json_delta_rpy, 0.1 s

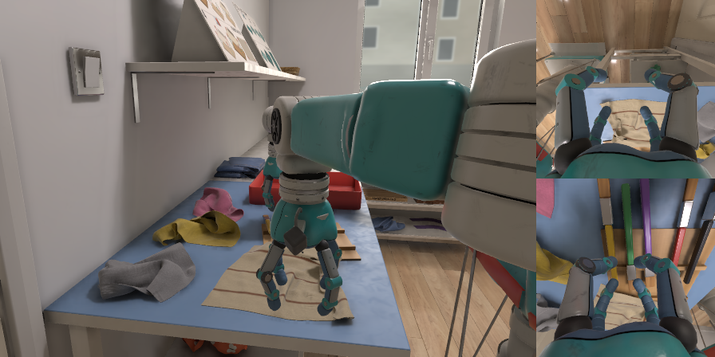R 531 -234 75, 1 1 -100, -84 54 0, 36, tips 0 -24 124, 24 0 124, 0 25 123, -25 0 123. L 432 228 112, 0 0 -100, 71 70 0, 69, tips 0 42 123, 41 0 123, 0 -41 123, -41 0 123. Base. Camera 398 663 371, 17 -95 -24, -98 -18 0

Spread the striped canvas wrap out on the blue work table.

{"right": {"position": {"x": 1.1, "y": 5.3, "z": 0.3}, "rotation": {"roll": 0.0, "pitch": 0.0, "yaw": -0.3}}, "left": {"position": {"x": 6.3, "y": -5.2, "z": -0.7}, "thumb": {"thumb_x": 0.0, "thumb_y": -1.6, "thumb_z": 0.0}, "index": {"index_x": -2.2, "index_y": 0.0, "index_z": 0.0}, "middle": {"middle_x": 0.0, "middle_y": 2.2, "middle_z": 0.0}, "ring": {"ring_x": 2.4, "ring_y": 0.0, "ring_z": 0.0}}}
